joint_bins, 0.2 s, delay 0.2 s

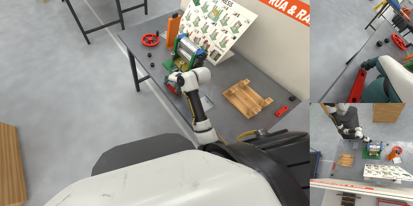R joints 4 11 113 25 -79 -21, 446 -226 14, 1 0 -100, 89 45 1, 96, tips 15 -12 123, 23 105 125, 7 107 126, -10 40 66, -22 39 59. Torso joints 356. Base. Camera 68 -20 638, 44 -12 -89, -25 -97 1

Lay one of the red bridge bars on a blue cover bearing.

128 128 128 128 128 128 183 129 152 128 127 114 129 127 115 128 128 128 126 129 129 126 128 128 128 128
